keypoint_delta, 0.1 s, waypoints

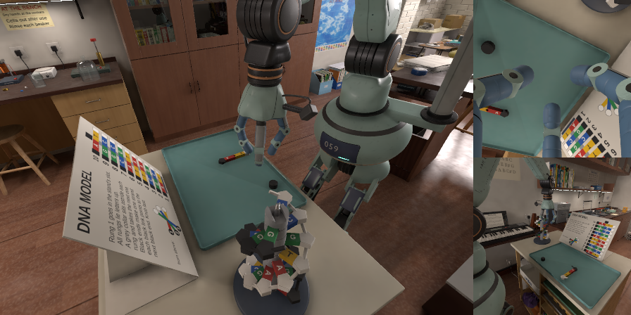R 36 284 398, -4 100 -3, -93 -5 -38, 39, tips 0 -28 147, 24 14 147, -24 14 146. Base. Camera 520, -3 60 80, 100 5 0

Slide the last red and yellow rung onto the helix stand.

R462552585491500462508500565t500499499i500500500m500501500 B500500500
